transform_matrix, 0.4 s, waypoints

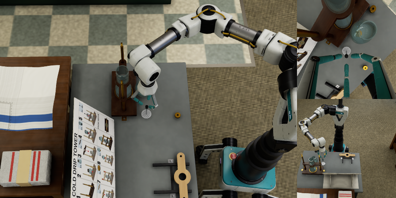R 600 -115 131, 0 0 -100, -96 -26 0, 34, tips 0 -23 200, 20 12 199, -20 12 200. Camera 561 590 1614, 2 -44 -90, -99 -10 3
matrix: 0.263 -0.965 -0.003 0.600 -0.965 -0.263 -0.002 -0.115 0.001 0.003 -1.000 0.131; gripper: 0.034; thumb: 0.000 -0.023 0.200; index: 0.020 0.012 0.199; middle: -0.020 0.012 0.200

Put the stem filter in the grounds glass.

matrix: 0.263 -0.965 0.005 0.598 -0.965 -0.263 -0.004 -0.113 0.006 -0.004 -1.000 0.093; thumb: 0.000 -0.023 0.199; index: 0.021 0.012 0.199; middle: -0.020 0.012 0.199
